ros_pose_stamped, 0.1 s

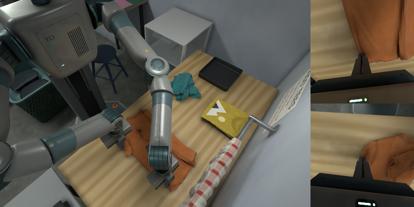R 496 -105 808, 0 -3 -100, 8 100 -3, 3. L 769 -83 797, 20 -3 -98, 8 100 -1, 3. Base. Camera 825 -216 1608, -39 42 -82, 74 67 0
right_pose: {position: {x: 0.4963, y: -0.1046, z: 0.8083}, orientation: {x: 0.041, y: 0.999, z: -0.015, w: 0.001}}
right_gripper: {position: 0.0028}
left_pose: {position: {x: 0.7688, y: -0.0834, z: 0.7969}, orientation: {x: 0.040, y: 0.994, z: -0.009, w: 0.100}}
left_gripper: {position: 0.0031}
base: {forward: 0.0000, left: 0.0000, turn_left: 0.000}

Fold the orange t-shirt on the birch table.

right_pose: {position: {x: 0.4948, y: -0.0930, z: 0.8364}, orientation: {x: 0.041, y: 0.998, z: -0.045, w: 0.002}}
right_gripper: {position: 0.0052}
left_pose: {position: {x: 0.7686, y: -0.0796, z: 0.8060}, orientation: {x: 0.037, y: 0.993, z: -0.038, w: 0.110}}
left_gripper: {position: 0.0054}
